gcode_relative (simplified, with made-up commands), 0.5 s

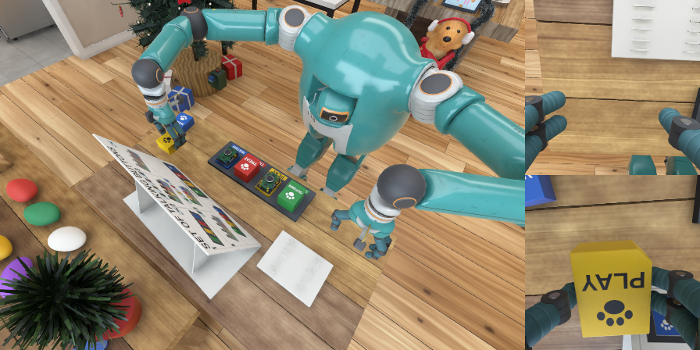R 544 -317 91, 1 1 -100, -13 99 1, 52, tips 0 -34 145, 12 35 146, -12 35 147. L 426 300 133, 0 0 -100, 13 -99 0, 80, tips 0 49 146, 12 -48 146, -12 -48 147. Base. Camera 757 289 711, -43 -39 -82, -70 71 4

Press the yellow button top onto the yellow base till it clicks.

T1 G91 G1 X-55.7 Y124.9 Z2.0 A-0.2 B0.2 C0.0 S37.2
T2 G91 G1 X0.0 Y0.0 Z0.0 A0.0 B0.0 C0.0 S80.0
